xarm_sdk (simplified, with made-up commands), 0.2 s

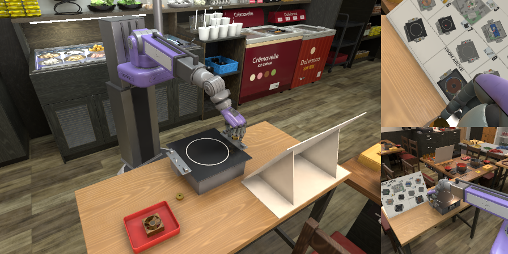R 718 -63 113, -1 -1 -100, 99 11 -2, 17, tips 15 22 122, 15 73 123, 6 35 84, -8 31 77, -18 32 68. Base. Camera 1140 -760 668, -59 60 -54, 71 70 0
arm.set_servo_cartesian([717.8, -63.2, 112.7, -179.1, 0.7, 96.5])
arm.set_gripper_position(157)
arm.move_thumb(15.1, 22.0, 122.0)
arm.move_index(15.4, 73.1, 122.6)
arm.move_middle(6.1, 35.4, 84.4)
arm.move_ring(-8.5, 31.0, 77.1)
arm.move_little(-17.6, 31.6, 68.0)
base.move(0.0, 0.0, 0.0)

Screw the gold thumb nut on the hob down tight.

arm.set_servo_cartesian([718.3, -63.6, 112.8, -179.7, -0.1, 127.0])
arm.set_gripper_position(156)
arm.move_thumb(14.4, 21.9, 122.2)
arm.move_index(15.3, 73.0, 122.6)
arm.move_middle(6.1, 36.4, 86.4)
arm.move_ring(-8.3, 30.7, 76.8)
arm.move_little(-17.5, 32.1, 69.1)
base.move(0.1, 0.0, 0.0)
